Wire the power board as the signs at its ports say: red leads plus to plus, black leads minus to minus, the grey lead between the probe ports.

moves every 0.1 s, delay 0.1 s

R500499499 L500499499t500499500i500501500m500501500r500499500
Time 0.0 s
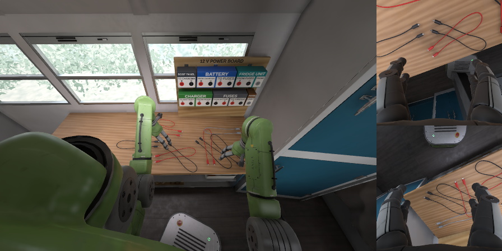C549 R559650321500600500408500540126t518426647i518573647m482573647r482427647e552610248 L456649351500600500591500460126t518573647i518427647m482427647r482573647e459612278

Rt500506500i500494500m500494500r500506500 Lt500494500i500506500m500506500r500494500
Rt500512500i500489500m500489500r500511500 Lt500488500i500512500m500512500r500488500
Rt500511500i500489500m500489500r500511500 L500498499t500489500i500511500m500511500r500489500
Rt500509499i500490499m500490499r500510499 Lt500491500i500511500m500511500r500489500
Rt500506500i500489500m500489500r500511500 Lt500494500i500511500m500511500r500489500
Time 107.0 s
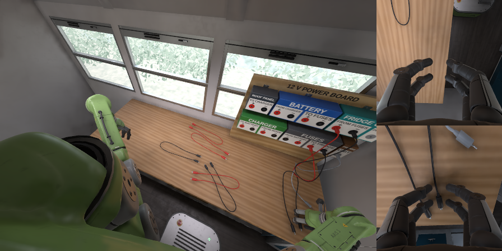C549 R641700264503600508590500457025t518480646i518521646m482520647r482479647e569622231 L409649352500600500462500408026t518521647i518479647m482479647r482521647e445611288

R500502499m500495500r500505500
R500501499t500505500i500496500m500495500r500505500
R500501499t500504500i500496500m500495500r500505500
Rt500504500i500496500m500495500r500505500
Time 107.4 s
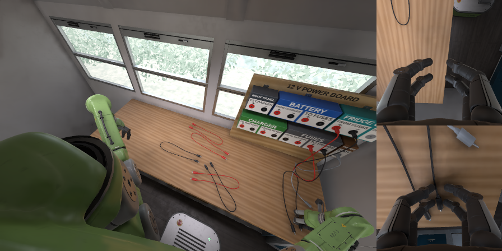C549 R641701264504600508591500457013t518487646i518515646m482514647r482486647e569622231 L409649352500600500462500408026t518521647i518479647m482479647r482521647e445611288

R499502499t500505500i500496500m500495500r500505500
Rt500505500i500496500m500499499r500501499
R499503499t500505500i500496500m500500499r500500499
R499504499t500505500i500496500
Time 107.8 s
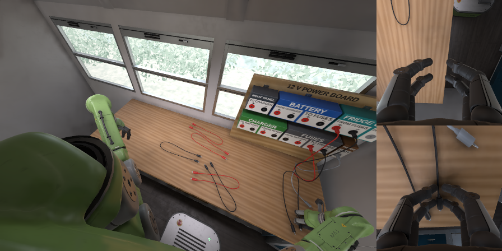C549 R641701264504600508591500457004t518492647i518511646m482514646r482486646e570622231 L409649352500600500462500408026t518521647i518479647m482479647r482521647e445611288

R499504499t500505500i500496500
R499505499t500505500i500496500m500501500r500499500
R499506499499500501500t500505500i500495500r500499501
R499507499i500494500r500498501
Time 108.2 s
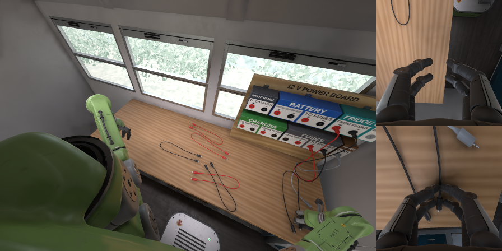C549 R642701265504600507590500457000t518496648i518509648m482514646r482486646e570622231 L409649352500600500462500408026t518521647i518479647m482479647r482521647e446612288

R499508499498500501500t500504499i500493499m500502501
Ri500491498
Rt500511495i500485493m500491497r500509497
R499508499t500527483i500463475m500468482r500532482
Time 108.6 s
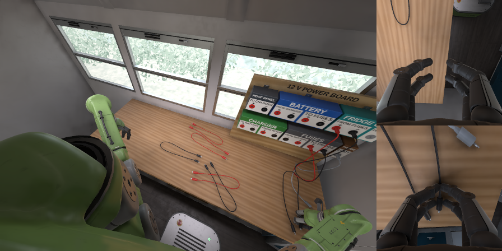C549 R642701265504600505590499457000t518496648i518508648m482514646r482486646e571622232 L410649352500600500462500408026t518521647i518479647m482479647r482521647e446612288

Rt500539468i500449453m500453463r500547463
Rt500542463i500447445m500450456r500549456
R498506499t500540465i500448447m500451458r500548458
R498501500
